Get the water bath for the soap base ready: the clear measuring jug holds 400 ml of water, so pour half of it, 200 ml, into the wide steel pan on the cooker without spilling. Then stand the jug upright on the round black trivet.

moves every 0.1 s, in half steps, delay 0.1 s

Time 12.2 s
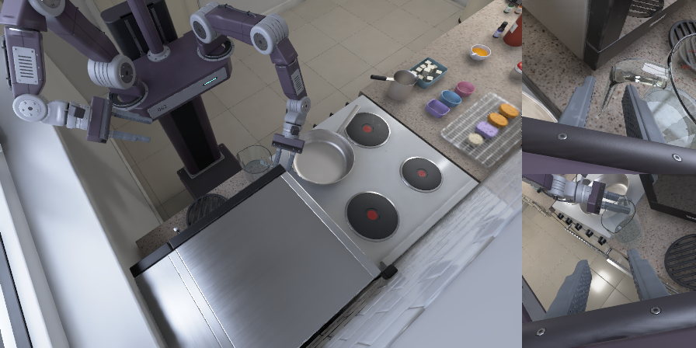C561 R417660381579559514496528404045e375581421 L511731375471561426406496534035e507634446

hold
hold
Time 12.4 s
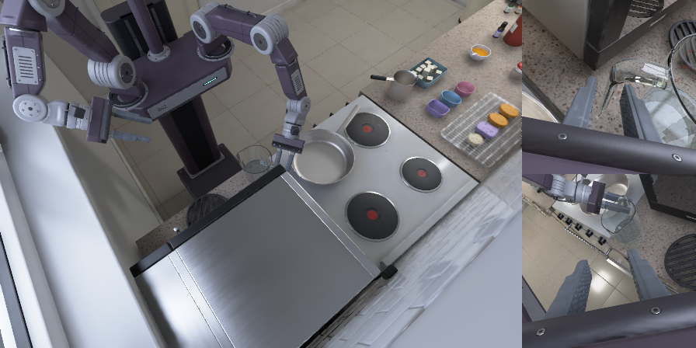C561 R417660381579559514496528404045e375581421 L511731375471561426406496534009e507634446

hold
hold
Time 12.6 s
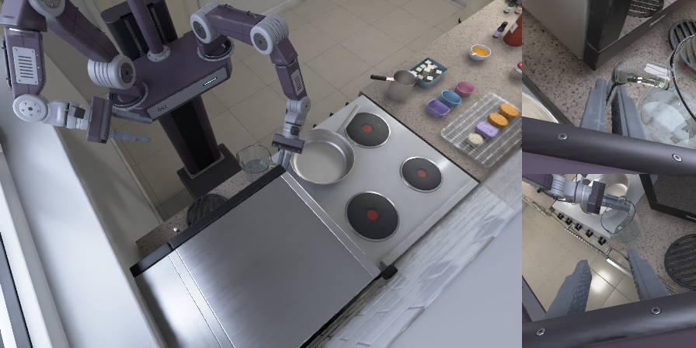C561 R417660381579559514496528404045e375581421 L511731375471561426406496534009e507634446

L501492503
L501480503
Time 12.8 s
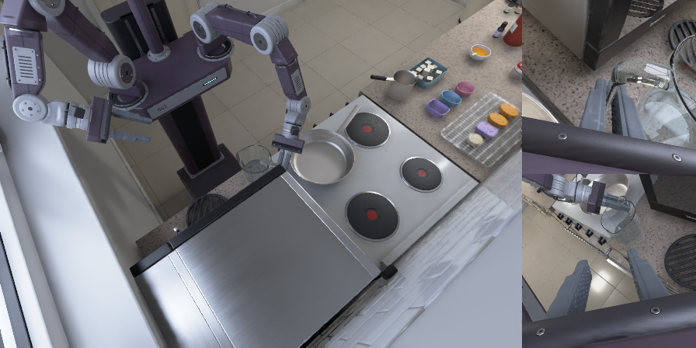C561 R417660381579559514496528404045e375581421 L511731375471561426406496534009e507633446

L503462502
L509444504501498503500
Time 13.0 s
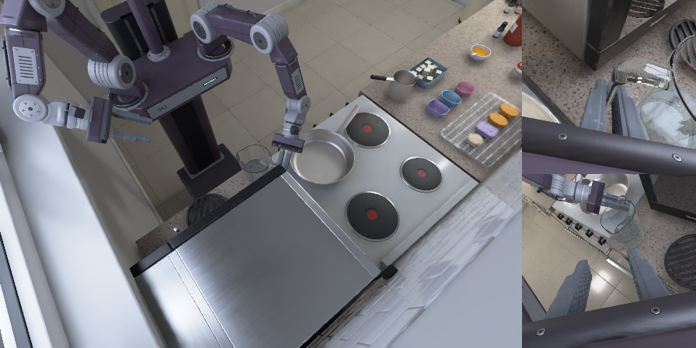C561 R417660381579559514496528404045e375581421 L511728375472562426406498534010e506630447

L520426509501494503500
L534414511500492500500
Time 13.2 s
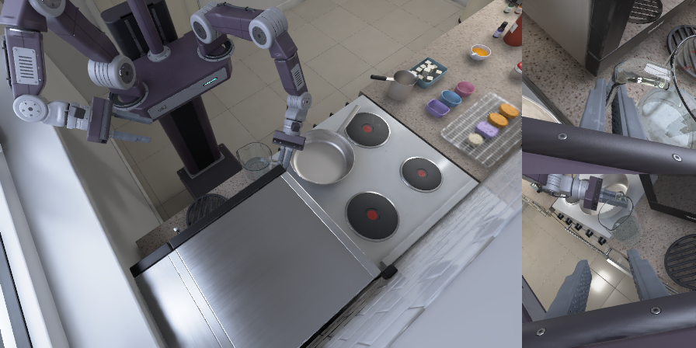C561 R417660381579559514496528404045e375581421 L513722375473562426406498533010e505624449

L550414515497490498500
L565420518496488495500
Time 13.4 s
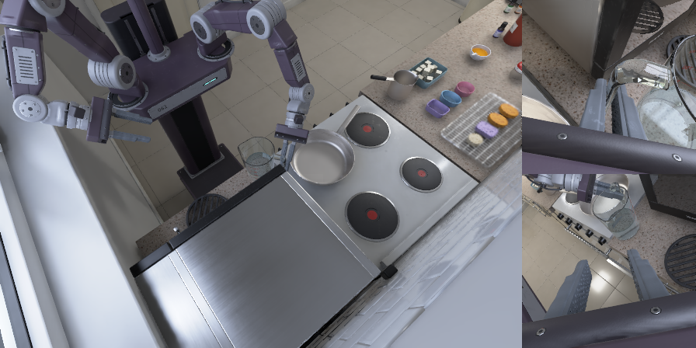C561 R417660381579559514496528404045e375581421 L516715376475562426405499530010e505621451

L577430519496488492500
L585440522496488488500
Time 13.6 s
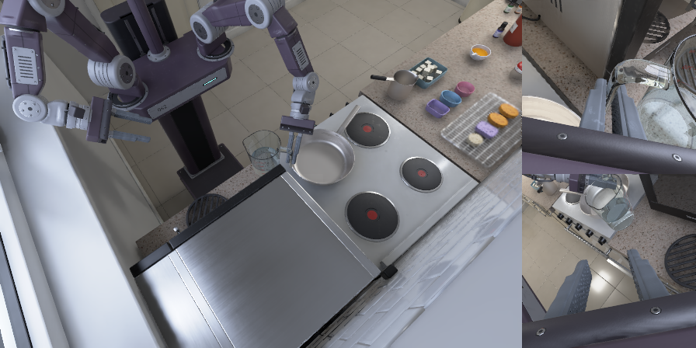C561 R417660381579559514496528404045e375581421 L523707378480562424404502526010e504616454

L591448523496488485500
L594456526496490485500
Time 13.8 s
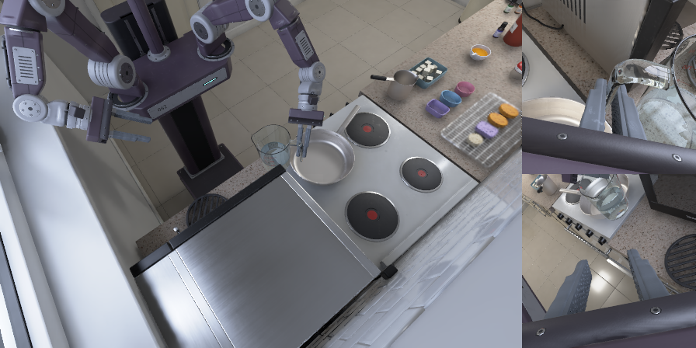C561 R417660381579559514496528404045e375581421 L534700380489562422403509521010e505612460

L596462527495492482500
L597466528495492479500
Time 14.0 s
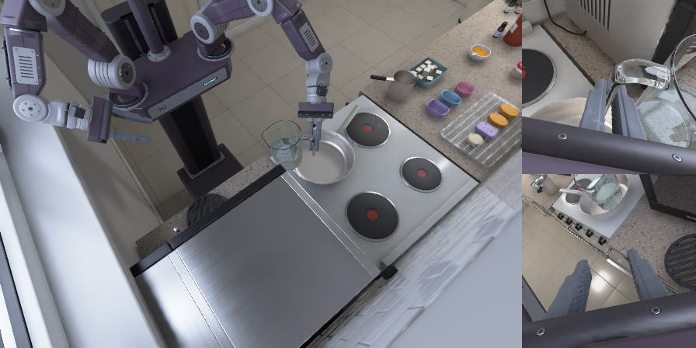C561 R417660381579559514496528404045e375581421 L545696383495561421403516518010e507612462

L599470529495490479500
L598472531496492481500
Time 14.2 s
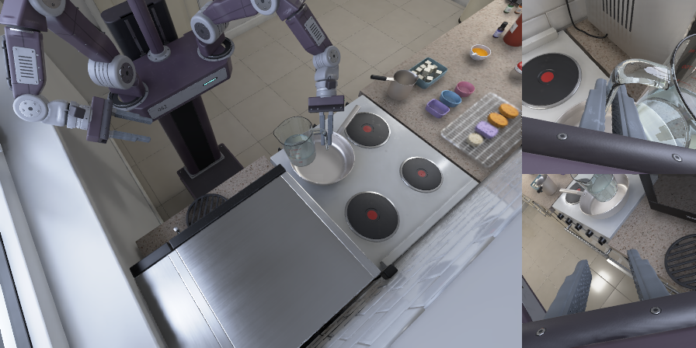C561 R417660381579559514496528404045e375581421 L553693385501560420404523516010e508613464

L598474531496492478500
L598474531497492476500
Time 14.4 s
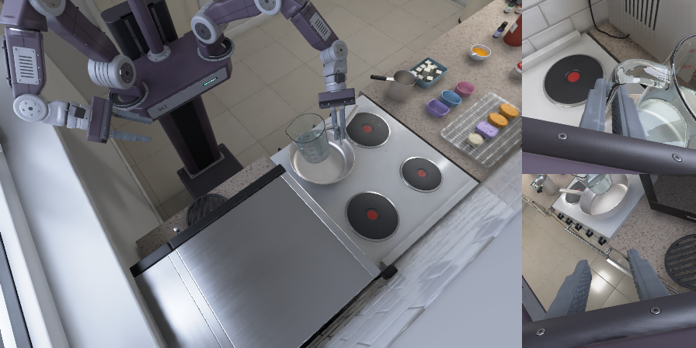C561 R417660381579559514496528404045e375581421 L567690389510559420406533513010e512616467

L598478531497492476500
L597482532497490476500
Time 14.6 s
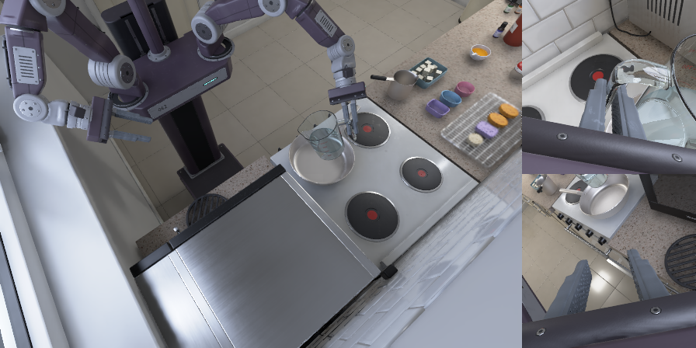C561 R417660381579559514496528404045e375581421 L575688391516557419409540510010e513618468

L589490532496490478500
L576496528497492479500
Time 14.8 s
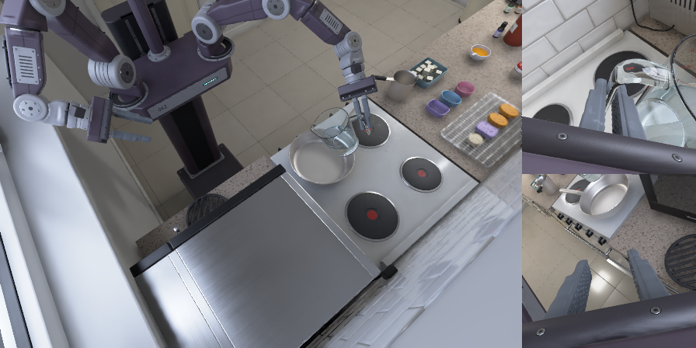C561 R417660381579559514496528404045e375581421 L586687394524554419413549507010e516622470

L556502521497494483500
L538504516498494489500
